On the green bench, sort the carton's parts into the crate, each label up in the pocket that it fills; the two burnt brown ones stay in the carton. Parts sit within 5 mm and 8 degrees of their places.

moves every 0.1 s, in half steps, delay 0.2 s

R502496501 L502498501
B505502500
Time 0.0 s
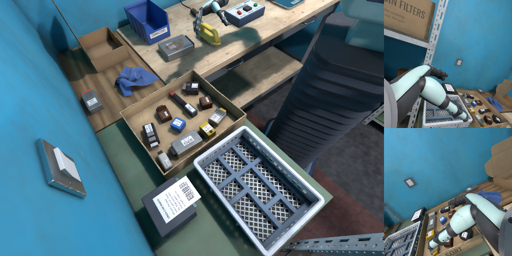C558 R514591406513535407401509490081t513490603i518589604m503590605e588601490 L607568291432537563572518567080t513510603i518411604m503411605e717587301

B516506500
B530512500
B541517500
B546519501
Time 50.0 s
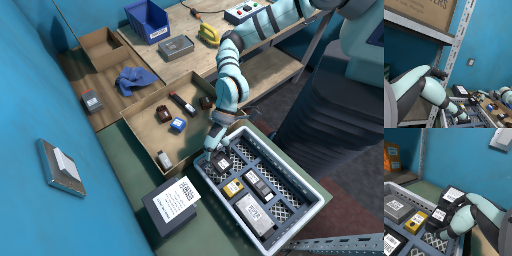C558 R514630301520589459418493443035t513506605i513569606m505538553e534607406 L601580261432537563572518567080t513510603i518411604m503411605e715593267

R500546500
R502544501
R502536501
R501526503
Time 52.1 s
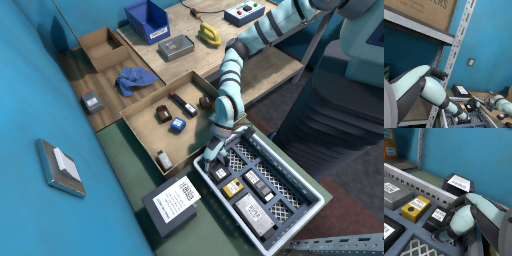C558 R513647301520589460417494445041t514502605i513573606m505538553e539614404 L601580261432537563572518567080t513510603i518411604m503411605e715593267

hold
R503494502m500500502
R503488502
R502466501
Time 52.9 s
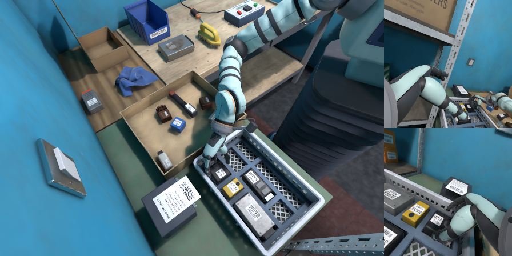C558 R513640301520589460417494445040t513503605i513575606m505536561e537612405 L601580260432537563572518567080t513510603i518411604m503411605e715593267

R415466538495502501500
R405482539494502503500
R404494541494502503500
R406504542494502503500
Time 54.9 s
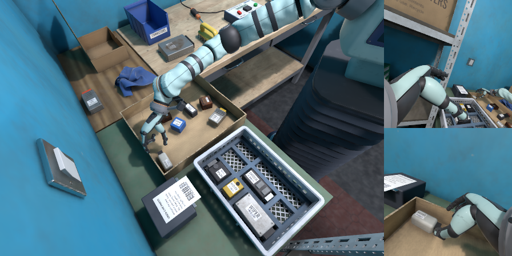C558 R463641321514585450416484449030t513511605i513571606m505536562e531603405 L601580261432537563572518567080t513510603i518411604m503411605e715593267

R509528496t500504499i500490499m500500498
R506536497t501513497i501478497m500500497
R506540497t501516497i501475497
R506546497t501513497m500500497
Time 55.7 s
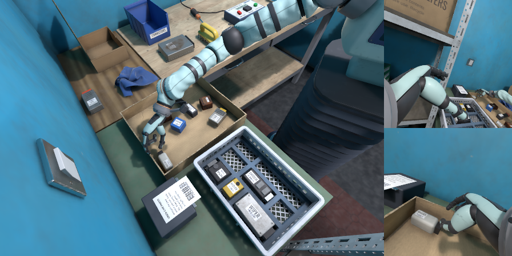C558 R464642321509584447415478451010t514531601i516571605m505536558e532605404 L602580261431536563572518567080t513510603i518411604m503411605e715593267

Rm500500498
Rm500500498
R507538495m500501498
R507528495
R507526495m500501499
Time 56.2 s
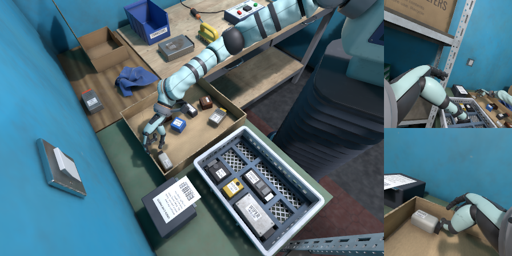C558 R464642321509584446415478451010t514532601i516572604m505536554e532605404 L602580261431536563572519567080t513510603i518411604m503411605e715593267

hold
hold
hold
hold
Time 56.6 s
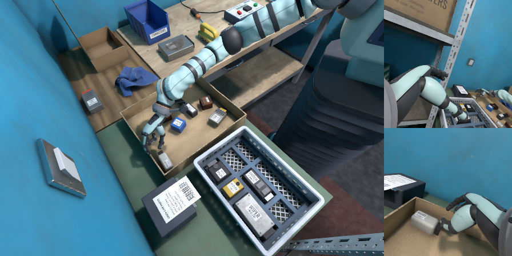C558 R464642320510584447415479451009t514532601i515570605m505538553e532604404 L601580261432537563572518567080t513510603i518411604m503411605e715593267

hold
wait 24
R514528492506500490500t500498501i500480498
R520526486504502489500t500492502i500485499m500499503
R526526480503502488500t499485503i499492500m500500506
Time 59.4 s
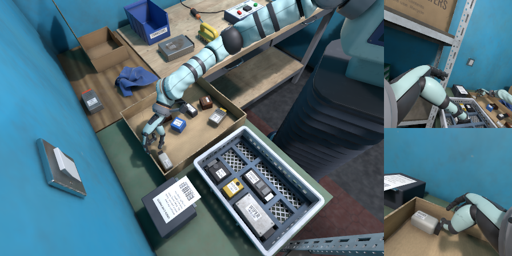C558 R464642320510585448415480451010t514532601i514570605m505538553e532604404 L601580261432537563572518567080t513510603i518411604m503411605e715593267

R530526476502504485500t499484503i499494501m500499509
R530530473500504484500
R526538476499504486500i498490501
R519550483503502488500i498487500
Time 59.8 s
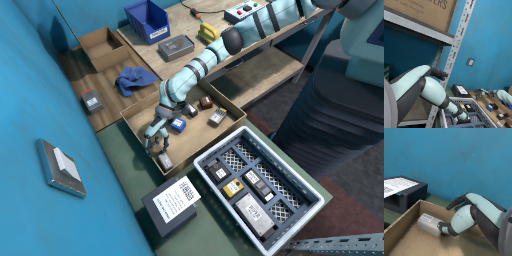C558 R467642317512583445412483455022t513520604i514573605m505537558e532605404 L601580261432537563572518567080t513510603i518411604m503411605e715593267

R511560490506500490500i498484500
R508568491i498480500
R506572490i497477500
R488510493501500498500t500495500i495478501
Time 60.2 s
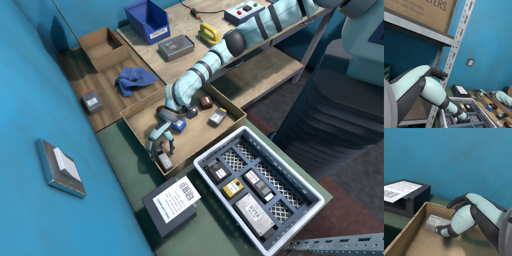C558 R470642314512580441410483459030t513514605i516577604m505536562e533607403 L603579262431536563572519567080t513510603i518411604m503411605e715593267

Ri494476501
Ri497479499
Ri498486499
Ri497490499
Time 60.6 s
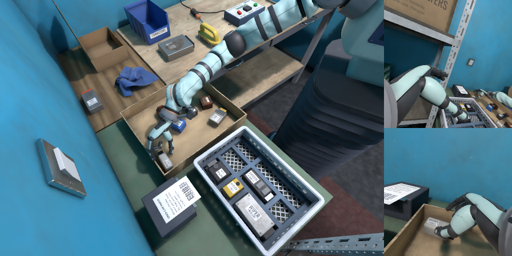C558 R468642313509578438411478461028t513511605i514567606m505536562e534608403 L601580260431537563572518567080t513510603i518411604m503411605e715593267

R509520501i497490499
R506512501i498490499
R503502502i499490498
R503502502
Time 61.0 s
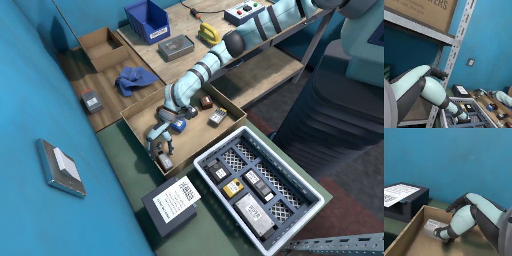C558 R468641313510578438411480460030t513509605i512567606m505536562e533607403 L602580261431537563572518567080t513510603i518411604m503411605e715593267

Ri500491498
Ri500493499
hold
Ri500494499
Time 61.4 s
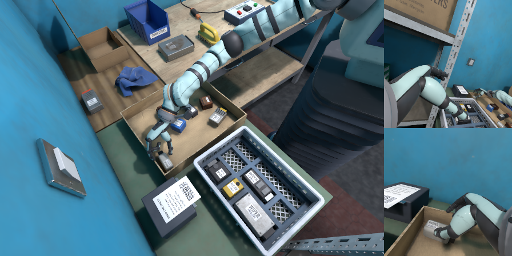C558 R468641313511579440411481459029t513509605i511566605m505536562e533607404 L601580260432537563572518567080t513510603i518411604m503411605e715593267

hold
R503500506t500505500i501497500
R503490511499498502500t500510500i501499500
R501488519495492504500t500505500i501494500
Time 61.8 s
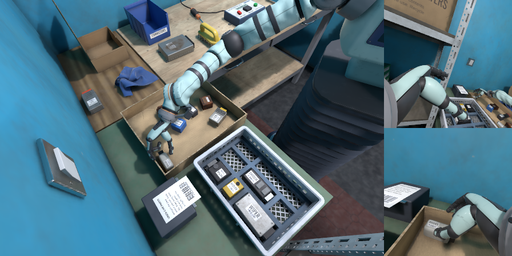C558 R468641313511579440410482459030t513509605i511567605m505536562e533607404 L601580260432537563572518567080t513510603i518411604m503411605e715593267

R495494527489488507500t501509499i502488499m500500498
R491500532488486509500t501516496i502480496m500500497
R488502528488488509500t500501500i500500501m500500501
R492502521491492507500t500499500i500502501m500500502
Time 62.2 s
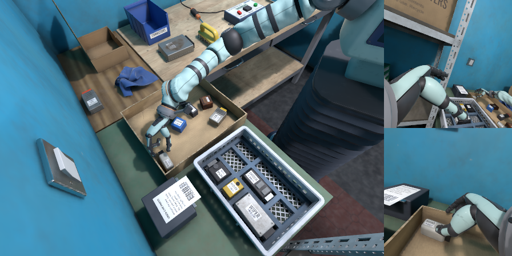C558 R468640317512577437413477455020t513516605i513562605m505536562e533607408 L601580261432537563572518567080t513510603i518411604m503411605e715593267

Rt499495502i499507502m500500502
hold
hold
hold
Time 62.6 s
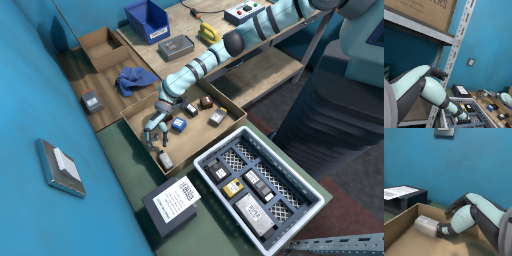C558 R465640321513574433418470452015t513520604i513558605m505536562e535609408 L601580261432537563572518567080t513510603i518411604m503411605e715593267

hold
R502498501
R501498503
hold
R503496502
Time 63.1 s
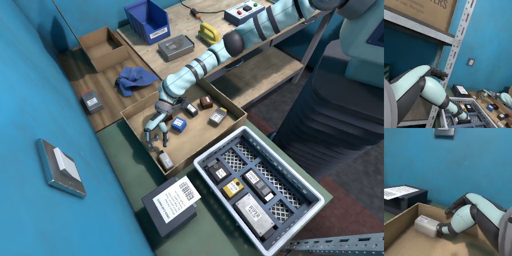C558 R465640321513574434418470452015t513520605i513559605m505536562e535609408 L601580261432537563572518567080t513510603i518411604m503411605e715593267

hold
hold
R501512498497500501500
R499526497496498502500
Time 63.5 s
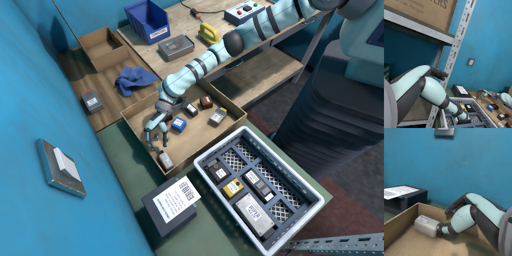C558 R466640321513574434418470452015t513520605i513559605m505536562e535609408 L601580261432537563572518567080t513510603i518411604m503411605e715593267

R500528496
R501526498
R503522499
R504514500
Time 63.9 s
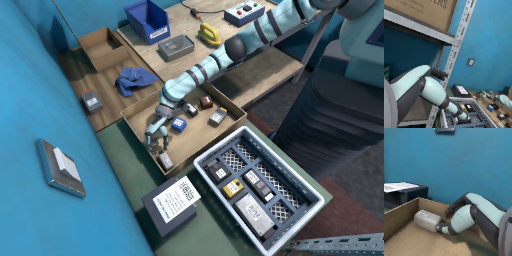C558 R465646320513573432418469451015t513520605i513559605m505536562e537612404 L601580260432537563572518567080t513510603i518411604m503411605e715593267

R504506500
hold
hold
Rt500504500i500497500
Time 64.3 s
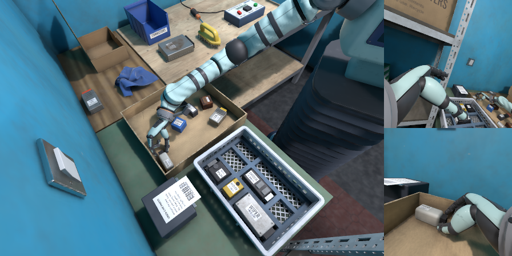C558 R465650320513573432418469451015t513520605i513559605m505536562e538613401 L601580261432537563572518567080t513510603i518411604m503411605e715593267

Rt500507500i500495500
hold
Rt500506500i500495500
hold
Rt501506498i501494498
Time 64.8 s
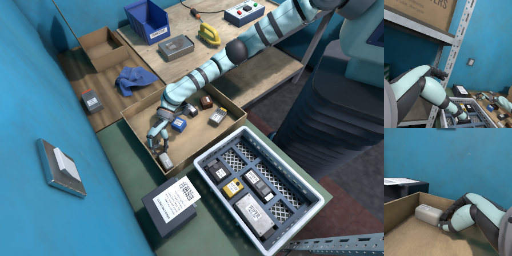C558 R465650320513573432418469451008t513525605i513555606m505536562e538613401 L601580261432537563572518567080t513510603i518411604m503411605e715593267

Rt501512496i502488496m500500498
Rt502517494i503484494m500500497
R503496502
R514494508i502485495m500500497
R523492516t501517494m500500497
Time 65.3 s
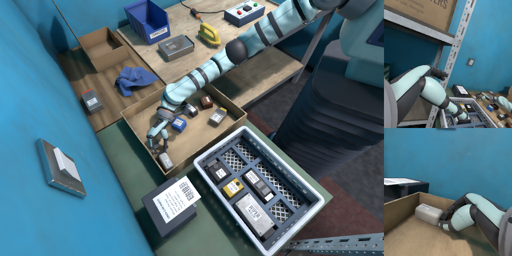C558 R465650320513573432418469451006t513526605i513553605m505536561e538613401 L601580261432537563572518567080t513510603i518411604m503411605e715593267

R527492518
R526496515
R518496508m500500497
R508496502
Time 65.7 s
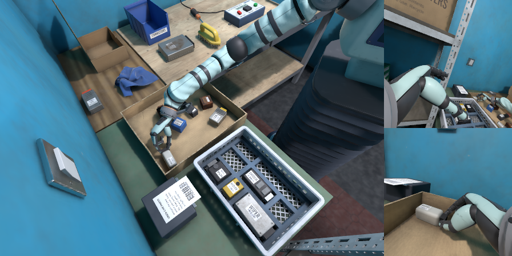C558 R469649323512573433418469451005t512527604i513553605m505537557e539614408 L601580261432537563572518567080t513510603i518411604m503411605e715593267

hold
Rm500501498
Rt502512496i502488496
Rt501504499i501496499m500500501
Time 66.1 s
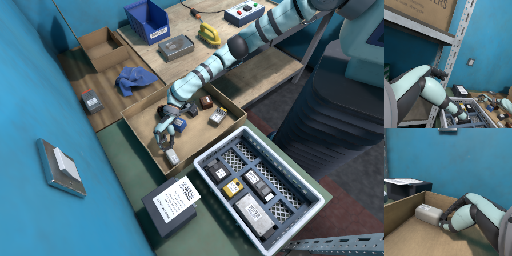C558 R471649323512573433418469451005t512527604i513553605m506537555e540615410 L601580261432537563572518567080t513510603i518411604m503411605e715593267

R503498502t500499500i500501500m500499501
Rt500499500
Rt500498500i500502500
R502496501t500498500i500502500
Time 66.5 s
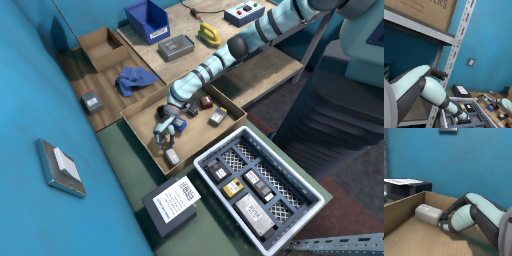C558 R471649324513573432418469451007t512526605i513554605m506537554e540615410 L601580261432537563572518567080t513510603i518411604m503411605e715593267

Rt500493500i500506500m500500501
Rt500488500i500512500m500500504
Ri500510500m500500505
Ri500506500m500500505
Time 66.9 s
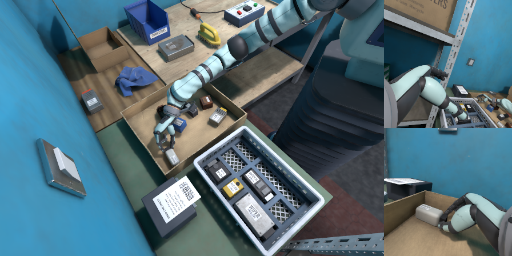C558 R471649324513573432418469451011t512523605i513557605m506536555e540615410 L601580261432537563572518567080t513510603i518411604m503411605e715593267

Rm500500504
Rt501499500
Rm500500502
hold
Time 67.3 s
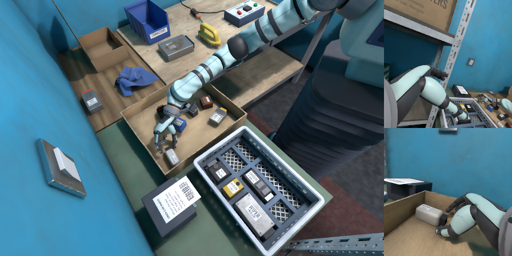C558 R471649324513573432418469451026t512513605i513566605m506536561e540615410 L601580261432537563572518567080t513510603i518411604m503411605e715593267

R502494501
hold
R502490501
R502468501
R503448499502500497500
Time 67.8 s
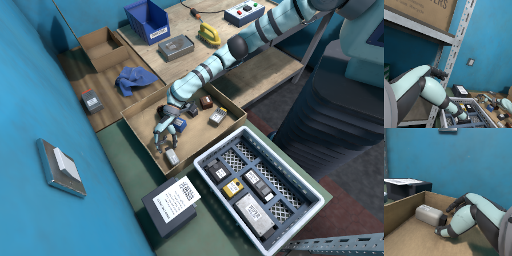C558 R471649324513573432418469451026t513512605i513566605m506536562e540615410 L601580261432537563572518567080t513510603i518411604m503411605e715593267

R504450493510500487500e463448515
R504462489520498477500e457438498
R506478482522498474500
R506488474522500474500
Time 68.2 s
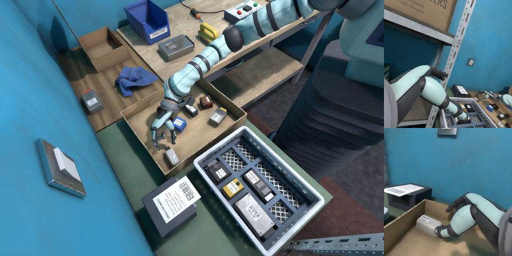C558 R471640322518575437417477450026t513512605i513566605m506536562e536608414 L601580261432537563572518567080t513510603i518411604m503411605e715593267

R508494470524500475500
R510498471522500478500
R507496483512500488500
hold
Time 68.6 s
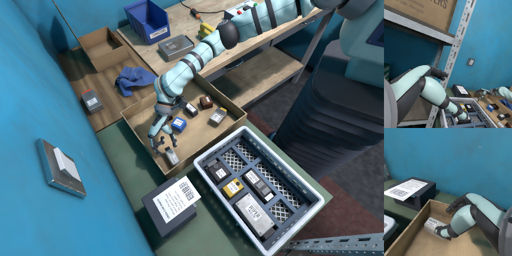C558 R473639317534580450415504448026t513512605i513566605m506536562e529599406 L601580260432537563572518567080t513510603i518411604m503411605e715593267

R503496502
hold
R502500501502498501500
R504512498503492499500
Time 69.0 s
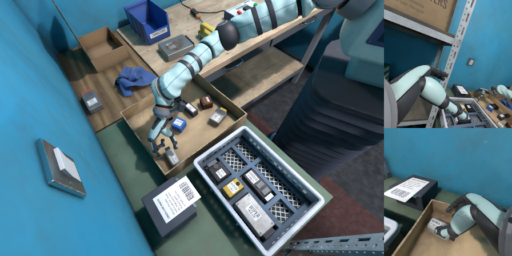C558 R473639316536580453415508448026t513512605i513566605m506536562e528597403 L601580261432537563572518567080t513510603i518411604m503411605e715593267

R509524493501488498500
R507526495500492500500
R505524499
R504518500
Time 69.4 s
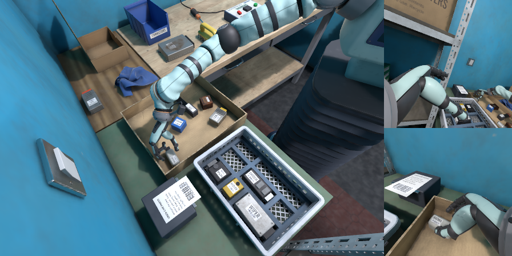C558 R474643315539581456418509444026t513512605i513566605m506536562e528598399 L601580261432537563572518567080t513510603i518411604m503411605e715593267

R503514502
R503506502
hold
hold
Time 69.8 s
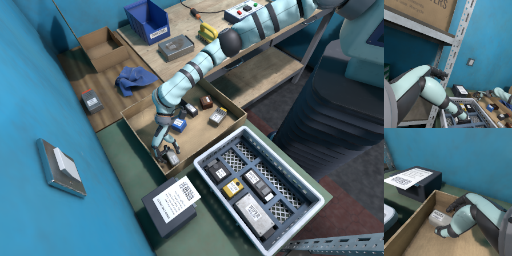C558 R475648315540581456418509443026t513512605i513566605m506536562e529601397 L601580261432537563572518567080t513510603i518411604m503411605e715593267

Rt500503500i500497500
Rt500505500i500495500
Rt500505500
Rt500505500i500495500
Rt500505500i500495500
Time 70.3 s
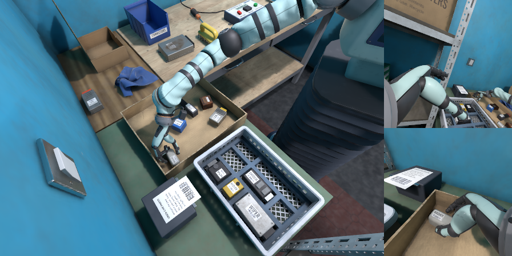C558 R475648315540581456418509443022t513515605i513563605m506536562e529601397 L601580261432537563572518567080t513510603i518411604m503411605e715593267

Ri500495500
Rt500502500i500495500
Rt500504499
Rt500511497i501490497m500500498
Rt501517495i502485495m500500497
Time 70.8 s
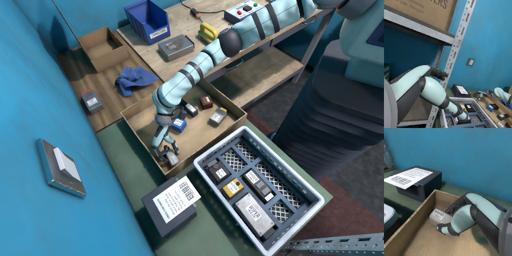C558 R475648315540581456418509443016t513518605i513559606m506536562e529601397 L601580261432537563572518567080t513510603i518411604m503411605e715593267

R503492499i502485495
R503474499t501517495i502484495m500500497
R503450502t501516496m500500497
R508424502
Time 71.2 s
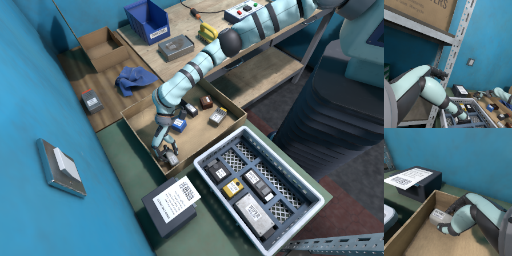C558 R475648315540581456418509443014t513520604i512558605m506536560e529601397 L601580261432537563572518567080t513510603i518411604m503411605e715593267

R520408502501498498500m500500497
R549418503502496497500
R579438504503494495500
R599462505501494494500m500500498
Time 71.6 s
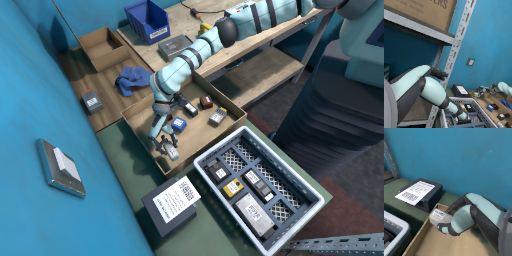C558 R478631315540581457419510443014t513520604i512558605m506536556e526595403 L601580261432537563572518567080t513510603i518411604m503411605e715593267

R608482505502494492500
R611492505505492491500
R611498505504492493500m500501499
R610500506502492492500
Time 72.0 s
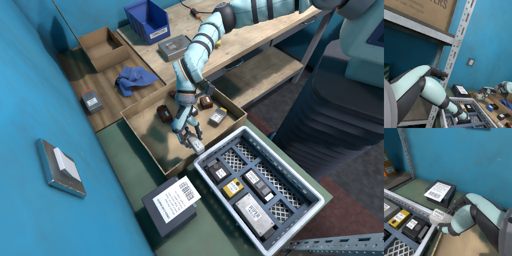C558 R499625316545580460421514440014t513520604i512558605m506536554e526589415 L601580261432537563572518567080t513510603i518411604m503411605e715593267

R610502506502492492500
R608508505504494493500
R602514504504494493500
R583520505
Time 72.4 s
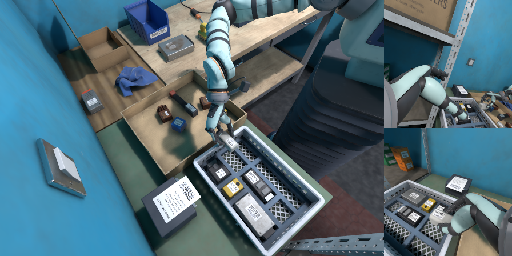C558 R523626317550579465425519437014t513520604i512558605m506537553e527587421 L601580261432537563572518567080t513510603i518411604m503411605e715593267

R559520502
R531510502499498497500
hold
hold
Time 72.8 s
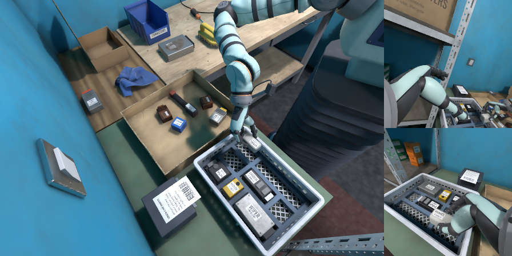C558 R539630317553578467427522436014t513520604i512558605m506537553e529591422 L601580260432537563572518567080t513510603i518411604m503411605e715593267

R502496501
R502500501
R502514504502502501500
R502530504
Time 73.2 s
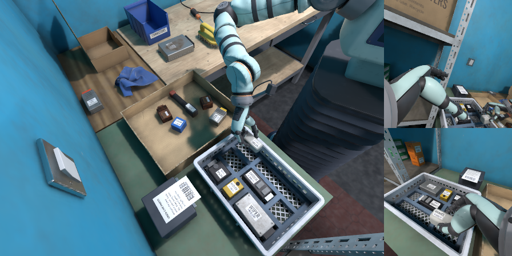C558 R539630317553578467427522435014t513520604i512558605m506537553e529591422 L601580261432537563572518567080t513510603i518411604m503411605e715593267

R501540503500502500500
R501546503500502500500
R501544503
R502536501
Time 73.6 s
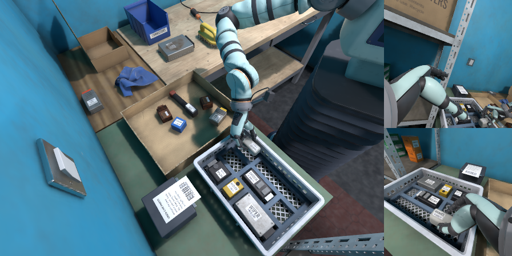C558 R539638318553578467426523436014t513520604i512558605m506537553e531595422 L601580261432537563572518567080t513510603i518411604m503411605e715593267

R502528501
R502518501
R502508501
hold
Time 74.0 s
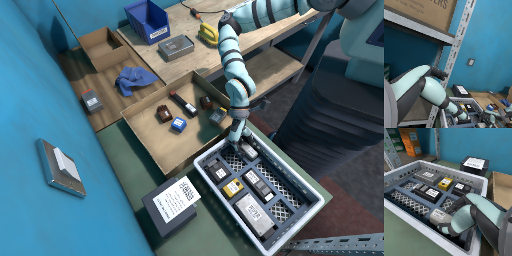C558 R539646318553578467426523436014t513520604i512558605m506537553e533601422 L601580261432537563572518567080t513510603i518411604m503411605e715593267

hold
Rt501512497i502488497
Rt500504499i501496499
Rt500499500i500501500
R502498501t500499500i500502500
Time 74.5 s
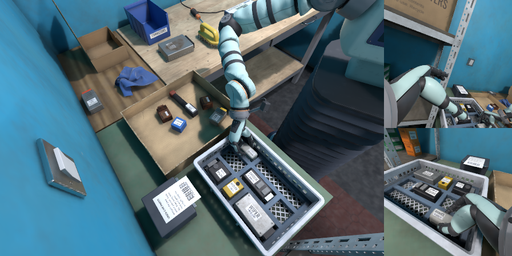C558 R539647318553578467426523437015t513520604i512557605m506537553e534601422 L601580261432537563572518567080t513510603i518411604m503411605e715593267

Rt500499500
Rt500499500i499503500
Rt500497500i499506500
Rt501497500i500507501
